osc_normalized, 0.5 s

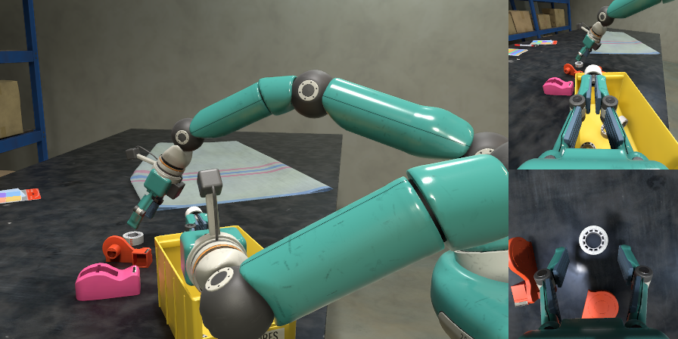R 554 -707 63, 40 -34 -85, -65 -76 0, 64. L 581 -216 207, -17 -99 0, -99 17 0, 4. Camera 791 421 444, -41 -88 -23, -91 42 0

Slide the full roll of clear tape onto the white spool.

[0.090, -0.079, -0.195, -0.006, -0.012, 0.000, -0.33, 0.000, 0.000, 0.000, 0.000, 0.000, 0.000, 0.99]
